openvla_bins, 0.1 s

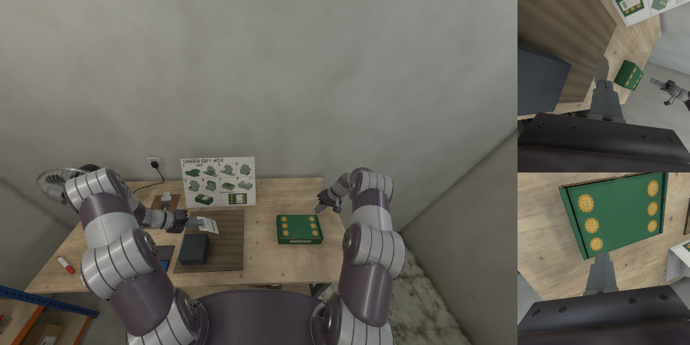R 297 189 871, -35 68 65, -94 -26 -24, 0. L -266 225 766, 67 28 69, 62 -72 -31, 0. Base. Camera 882, 0 -73 -69

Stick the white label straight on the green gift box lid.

128 128 128 128 128 128 0 146 125 131 128 118 119 1 128 128 128
